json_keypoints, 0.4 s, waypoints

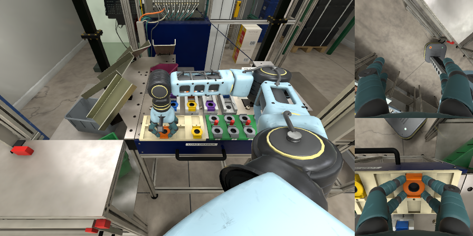R 412 -254 27, 0 0 -100, 67 74 0, 29, tips 19 -22 131, 19 23 131, -19 22 131, -19 -23 131. L 327 465 448, 0 0 -100, 0 -100 0, 112, tips 19 66 131, 19 -66 131, -19 -66 131, -19 66 131. Base. Head -42 48. Camera 111 -52 504, 50 -45 -74, -67 -74 0
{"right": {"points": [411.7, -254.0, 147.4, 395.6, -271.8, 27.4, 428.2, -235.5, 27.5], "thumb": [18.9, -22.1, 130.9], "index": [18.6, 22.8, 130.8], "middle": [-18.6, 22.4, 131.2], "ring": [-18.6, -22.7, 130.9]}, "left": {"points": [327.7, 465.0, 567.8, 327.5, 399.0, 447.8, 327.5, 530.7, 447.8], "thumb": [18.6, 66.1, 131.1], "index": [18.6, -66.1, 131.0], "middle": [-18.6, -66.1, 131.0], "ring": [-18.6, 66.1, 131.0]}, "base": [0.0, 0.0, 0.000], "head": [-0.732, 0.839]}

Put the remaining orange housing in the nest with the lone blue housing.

{"right": {"points": [412.0, -254.7, 157.8, 401.4, -266.4, 37.8, 423.0, -242.3, 37.9], "thumb": [18.8, -13.4, 128.2], "index": [18.6, 9.6, 126.2], "middle": [-18.6, 9.3, 126.5], "ring": [-18.6, -9.2, 126.7]}, "left": {"points": [327.8, 465.0, 567.7, 327.7, 399.1, 447.8, 327.7, 530.8, 447.7]}, "head": [-0.730, 0.838]}
